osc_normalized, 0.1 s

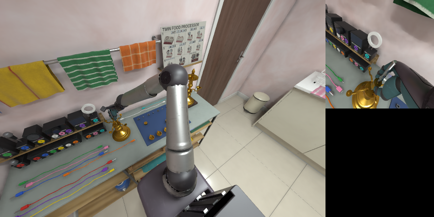R 599 168 1040, -6 27 -96, 97 23 0, 20, tips 14 28 124, 24 62 126, 7 63 125, -10 43 56, -22 42 51. Base. Camera 11 113 1655, 58 -35 -74, -52 -86 0

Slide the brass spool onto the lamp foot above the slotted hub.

[0.002, -0.001, -0.034, 0.000, 0.000, 0.000, 0.90, 0.000, 0.000, 0.000, 0.000, 0.000, 0.000, 0.000, 0.000, 0.000, 0.000, 0.000, 0.000, 0.000, 0.000, 0.000, 0.000, 0.000, 0.000]
